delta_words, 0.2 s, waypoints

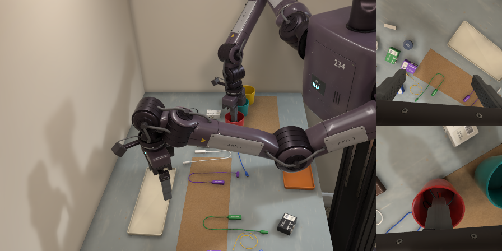R 119 910 1256, 0 100 0, 55 0 83, 0. L -127 702 711, 0 100 0, -38 0 93, 110. Base. Camera 1729, -4 60 80, 100 7 0

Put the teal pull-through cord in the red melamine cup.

R right 0 open 14 L right 0 tipaway 0 B499500500
